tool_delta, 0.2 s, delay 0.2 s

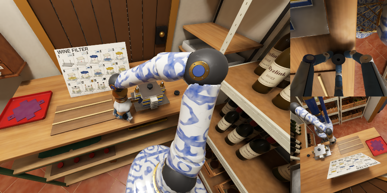R -111 572 368, 1 100 -1, -32 0 -95, 33, tips 0 -24 146, 21 12 146, -21 13 146. Base. Camera 593, 0 74 67, 100 0 0

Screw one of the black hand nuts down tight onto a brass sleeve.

R500499459500500492480t500525488i471482481m529483482 B500500500
